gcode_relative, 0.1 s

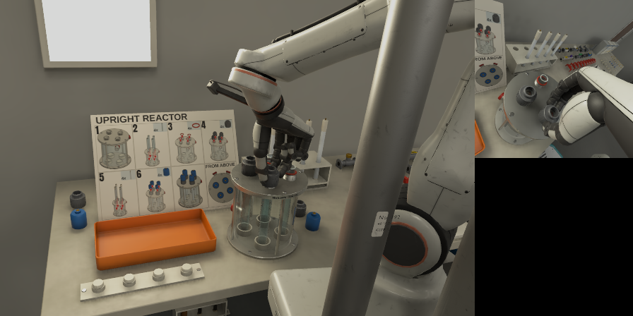R 395 146 228, 1 1 -100, 68 -74 0, 33, tips 21 39 176, 34 94 178, 9 93 177, -14 57 90, -30 55 81. Base. Camera -405 374 642, 89 -16 -42, -15 -99 7

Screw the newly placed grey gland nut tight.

G91 G1 X0.3 Y0.6 Z-0.4 A0.3 B0.1 C-11.5 S18.1
M100 (thumb) 0.1 1.5 -0.3
M100 (index) -0.3 -1.4 -0.3
M100 (middle) 0.5 -1.6 0.2
M100 (ring) -0.9 -0.4 -1.5
M100 (little) 0.4 0.0 -1.4
